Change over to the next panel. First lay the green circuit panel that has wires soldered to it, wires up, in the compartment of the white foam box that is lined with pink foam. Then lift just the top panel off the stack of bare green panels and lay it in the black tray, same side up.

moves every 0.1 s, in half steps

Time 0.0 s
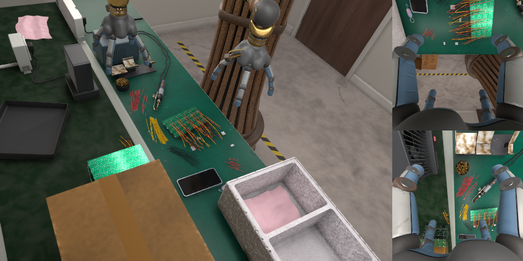C547 R451680505500600500597500475196t500390679i609500679m500609679r391500679e471616607 L570669467500600500403500525196t500610679i610500679m500390679r390500679e576606570

R503498501 L503498501t500499500i503500499m500503500r497500499
Lt500495501m500508502
Lt500474508m500517505
R502498503 Lt500474507m500517504
Lt500473505m500517503
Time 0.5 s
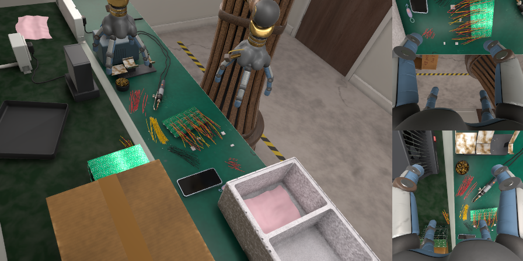C547 R450680505500600500597500475196t500390679i609500679m500609679r391500679e471616607 L570669466500600500403500525163t500588686i612500678m500405683r388500678e576606570

Lt500470501m500517502
Lt500467497m500517501
Lt500467494m500517501
Lt500468490m500517500
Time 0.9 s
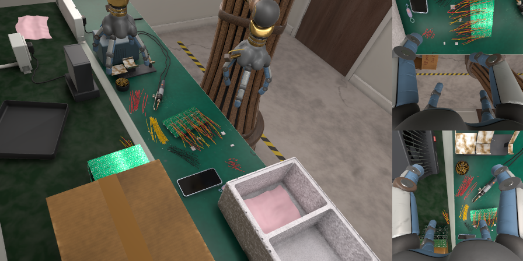C547 R451680505500600500597500475196t500390679i609500679m500609679r391500679e471616607 L570669466500600500403500525102t500548684i612500678m500426685r388500678e576606570

Lt500470486m500517499
Lt500472483m500517498
Lt500476485m500517498
Lt500482490m500516497
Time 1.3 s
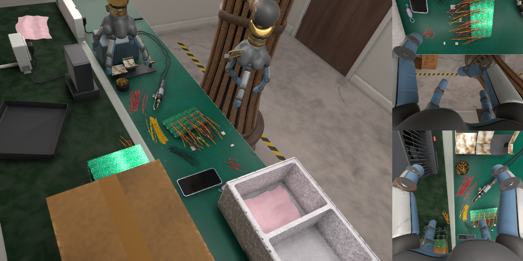C547 R451680505500600500597500475196t500390679i609500679m500609679r391500679e471616607 L570669466500600500403500525042t500509665i612500678m500447683r388500678e576606570

Lt500486493m500516496
Lt500487493m500516495
Lt500486492m500515495
L505498504t500486490m500515494
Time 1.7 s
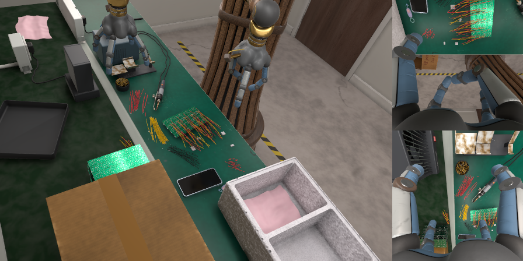C547 R451680505500600500597500475196t500390679i609500679m500609679r391500679e471616607 L570669466500600500403500525004t500490655i612500678m500467678r388500678e576606570

Lt500486486m500515493
Lt500486481m500514493
Lt500487479m500514492
Lt500490482m500513492
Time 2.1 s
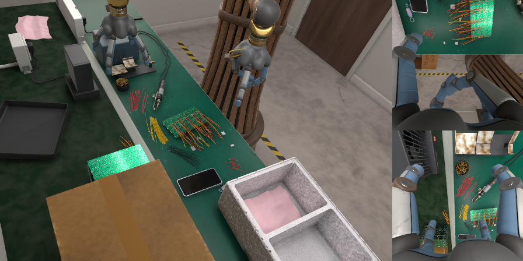C547 R451680505500600500597500475196t500390679i609500679m500609679r391500679e471616607 L570669467500600500403500525000t500472633i612500678m500485669r388500678e576606571

L501498502t500494489m500513491
L495498503501504502500m500512490
L484498505499508503500t500499498m500512490
L467498507500514504500t500500498m500511489
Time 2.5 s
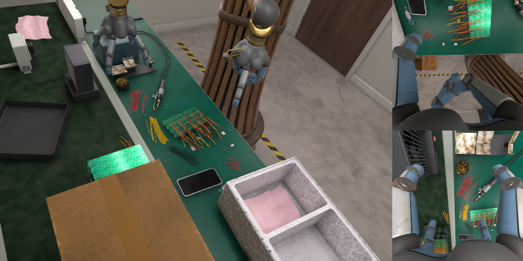C547 R451680505500600500597500475196t500390679i609500679m500609679r391500679e471616607 L568669467499600500404499528000t500466622i612500678m500497659r388500678e576606571

L449500509502520506500m500511489
L434500509502526506500m500511489
L425498510503530508500t500499499m500510489
L424498511503532508500m500510489
